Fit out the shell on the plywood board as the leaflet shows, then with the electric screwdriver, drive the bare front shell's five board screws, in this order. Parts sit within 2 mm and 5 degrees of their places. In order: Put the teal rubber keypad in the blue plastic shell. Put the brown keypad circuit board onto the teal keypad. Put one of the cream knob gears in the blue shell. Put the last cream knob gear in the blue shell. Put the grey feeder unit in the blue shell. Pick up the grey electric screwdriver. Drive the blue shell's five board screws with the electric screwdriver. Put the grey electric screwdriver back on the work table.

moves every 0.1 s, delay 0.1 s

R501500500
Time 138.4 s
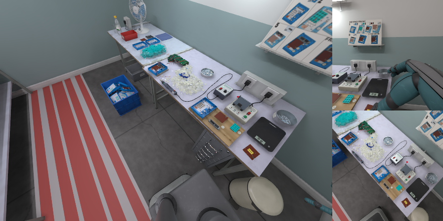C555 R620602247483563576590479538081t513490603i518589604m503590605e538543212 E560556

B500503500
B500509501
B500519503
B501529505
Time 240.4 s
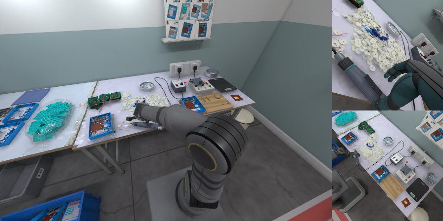C545 R475627356500600499510501599048t513509605i520569605m506570605e523547278 E483545

hold
hold
R501507499500501500500
R500514499
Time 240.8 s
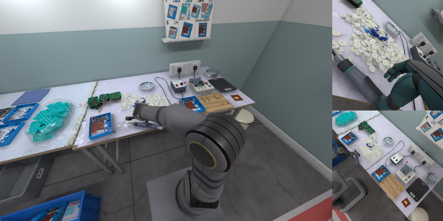C545 R474627356500600500511500599048t513509605i520569605m506570605e523547278 E483545

R500519499
R500518499500501500500
R501516500
R501515500
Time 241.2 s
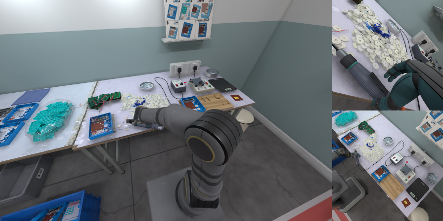C545 R474633356500600500512500599048t513509605i520569605m506570605e523548281 E483545

hold
R500505500
hold
hold
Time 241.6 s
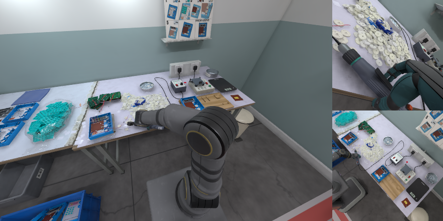C545 R475637356500600500513500599048t513509605i520569605m506570605e523548284 E483545

hold
Rt500502500i500497500m500497500
Rt500505500i500495500m500495500
Rm500495500
Rt500505500i500495500m500495500
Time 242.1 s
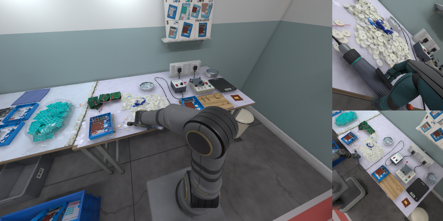C545 R474637356500600500513500599042t513511605i520566605m505566605e523548284 E483545

Rt500504500i500495500m500495500
Rt500504500m500495500
Rt499504500i500496500m500495500
Rt499505500i500501500m500499500
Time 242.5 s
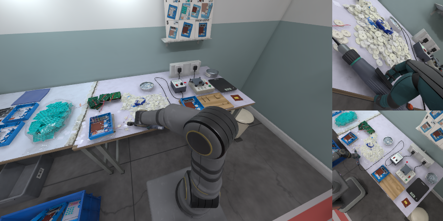C545 R474637356500600500513500599032t513516605i520561605m505561605e523548284 E483545

Rt500502500
Rt500505499i500498500m500497499
Rt501509498i500495499m500494498
Rt501513497i500492499m500492498
Rt501513497i499494499
Rt501514497i499493499m499492498
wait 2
R501500503500497500500
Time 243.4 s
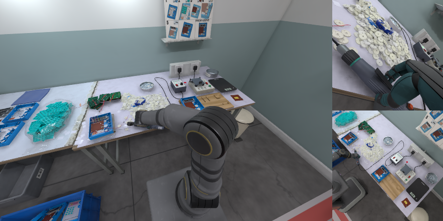C545 R474637356500600500513500599028t513519605i520559605m505560605e523548284 E483545

R500500505500495500500
R500500508500491500500
R498500509500488500500
R498499511500485500500
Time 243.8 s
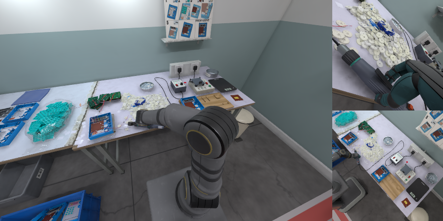C545 R474637357500600500507500600028t513518605i520559605m505559605e523548284 E483545

R498499511500484500500
R498500512500483500500
R498500512500483500500
R498500512500485500500
